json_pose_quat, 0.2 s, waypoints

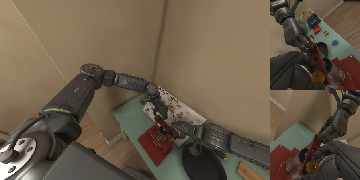R 388 -94 289, -1 -1 -100, 60 80 -1, 29, tips 12 19 105, 20 60 105, 5 60 106, -9 35 47, -18 35 43. L 448 17 289, 0 1 -100, 29 96 1, 28, tips 13 -19 104, 20 -59 105, 5 -59 105, -8 -36 47, -18 -35 43. Base. Camera 130 33 802, 65 30 -70, 41 -91 0
{"right": {"position": [0.388, -0.094, 0.289], "rotation": [0.003, -0.313, -0.950, 0.005], "gripper": 0.029, "thumb": [0.012, 0.019, 0.105], "index": [0.020, 0.060, 0.105], "middle": [0.005, 0.060, 0.106], "ring": [-0.009, 0.035, 0.047], "little": [-0.018, 0.035, 0.043]}, "left": {"position": [0.448, 0.017, 0.289], "rotation": [0.003, -0.149, -0.989, -0.006], "gripper": 0.028, "thumb": [0.013, -0.019, 0.104], "index": [0.020, -0.059, 0.105], "middle": [0.005, -0.059, 0.105], "ring": [-0.008, -0.036, 0.047], "little": [-0.018, -0.035, 0.043]}, "base": [0.000, 0.000, 0.000]}

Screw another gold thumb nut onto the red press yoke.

{"right": {"position": [0.389, -0.095, 0.290], "rotation": [0.002, -0.087, -0.996, -0.001], "gripper": 0.030, "thumb": [0.012, 0.018, 0.105], "index": [0.020, 0.061, 0.105]}, "left": {"position": [0.448, 0.017, 0.290], "rotation": [0.002, 0.086, -0.996, -0.002], "gripper": 0.027, "thumb": [0.013, -0.020, 0.104], "middle": [0.005, -0.060, 0.105], "little": [-0.018, -0.034, 0.044]}}
